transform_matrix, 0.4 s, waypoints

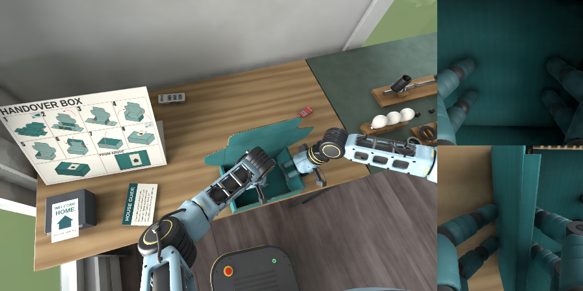R 430 -133 812, -2 29 -96, -10 95 29, 18, tips 18 -18 130, 19 16 130, -19 15 130, -19 -18 130. L 419 20 797, 0 0 -100, -11 99 0, 68, tips 19 42 131, 19 -42 132, -19 -43 131, -19 43 131. Base. Camera 221 182 1607, 41 -10 -91, -19 -98 2
right matrix: -0.994 -0.103 -0.019 0.430 -0.105 0.951 0.290 -0.133 -0.012 0.291 -0.957 0.812; gripper: 0.018; thumb: 0.018 -0.018 0.130; index: 0.019 0.016 0.130; middle: -0.019 0.015 0.130; ring: -0.019 -0.018 0.130
left matrix: -0.994 -0.109 0.000 0.419 -0.109 0.994 -0.005 0.020 0.000 -0.005 -1.000 0.797; gripper: 0.068; thumb: 0.019 0.042 0.131; index: 0.019 -0.042 0.132; middle: -0.019 -0.043 0.131; ring: -0.019 0.043 0.131
base: 0.000 0.000 0.000

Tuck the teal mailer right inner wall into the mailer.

right matrix: -0.994 -0.108 0.001 0.430 -0.107 0.989 0.104 -0.132 -0.012 0.103 -0.995 0.814; gripper: 0.016; thumb: 0.018 -0.017 0.129; index: 0.019 0.014 0.129; middle: -0.019 0.010 0.129; ring: -0.019 -0.015 0.129
left matrix: -0.994 -0.109 0.004 0.417 -0.109 0.994 0.003 0.023 -0.004 0.003 -1.000 0.785; gripper: 0.070; thumb: 0.019 0.043 0.131; index: 0.019 -0.043 0.132
